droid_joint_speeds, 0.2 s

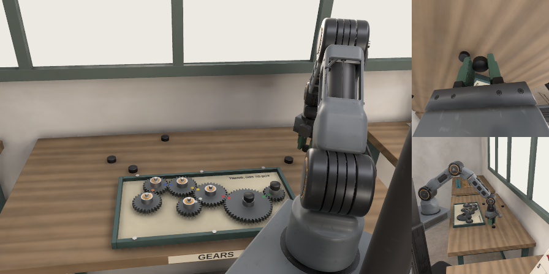R joints 66 47 92 0 41 32, 265 -460 74, 0 0 -100, -99 14 0, 29. Torso joints 579. Base. Camera -56 577 710, 50 -70 -51, -81 -59 2

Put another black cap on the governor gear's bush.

[-0.46, -0.45, 0.80, 0.00, -0.33, 0.29, 0.99, 0.000, 0.000, 0.000, 0.00]
